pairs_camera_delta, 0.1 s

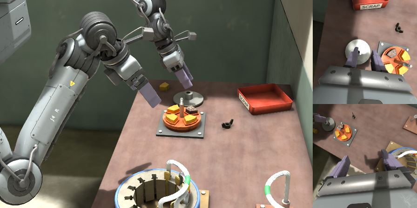R -30 -30 1042, 46 61 64, 48 43 -76, 94. L 106 -78 1427, 50 77 39, -12 50 -86, 39. Base. Camera 740, -3 -87 -50

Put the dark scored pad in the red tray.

R: position x=+0 y=+0 z=+0 rotation rx=-0.1 ry=+0.0 rz=+0.0 | L: position x=-3 y=+8 z=-25 rotation rx=-0.1 ry=+13.0 rz=+6.6 grip=-4 | base forward=+0 left=+0 turn_left=+0.0
